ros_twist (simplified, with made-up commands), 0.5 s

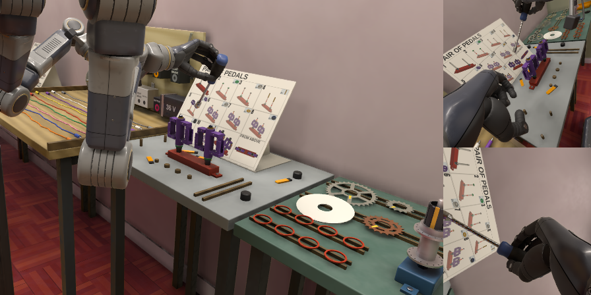R 480 -48 280, 72 -53 -43, 68 44 59, 23, tips 15 27 124, 21 63 125, 5 66 125, -12 66 122, -27 64 109. L 369 264 179, -7 -35 -93, -70 69 -20, 14, tips 18 -27 106, 17 -67 108, 6 -44 74, -10 -40 66, -21 -39 60. Base. Camera -260 -757 390, 72 63 -30, 68 -73 9

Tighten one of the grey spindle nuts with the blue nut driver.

right_twist: {linear: {x: -0.011, y: 0.051, z: 0.017}, angular: {x: -0.57, y: -0.23, z: 0.32}}
right_gripper: {position: 0.008}
right_thumb: {thumb_x: 0.000, thumb_y: 0.000, thumb_z: 0.000}
right_index: {index_x: 0.000, index_y: 0.000, index_z: 0.000}
right_middle: {middle_x: 0.000, middle_y: 0.000, middle_z: 0.000}
right_ring: {ring_x: 0.000, ring_y: 0.000, ring_z: 0.000}
right_little: {little_x: 0.000, little_y: 0.000, little_z: 0.000}
left_twist: {linear: {x: 0.000, y: 0.000, z: 0.000}, angular: {x: 0.00, y: 0.00, z: 0.00}}
left_gripper: {position: 0.014}
left_thumb: {thumb_x: 0.000, thumb_y: 0.000, thumb_z: 0.000}
left_index: {index_x: 0.000, index_y: 0.000, index_z: 0.000}
left_middle: {middle_x: 0.000, middle_y: 0.000, middle_z: 0.000}
left_ring: {ring_x: 0.000, ring_y: 0.000, ring_z: 0.000}
left_little: {little_x: 0.000, little_y: 0.000, little_z: 0.000}
cmd_vel: {linear: {x: 0.000, y: 0.000}, angular: {z: 0.000}}
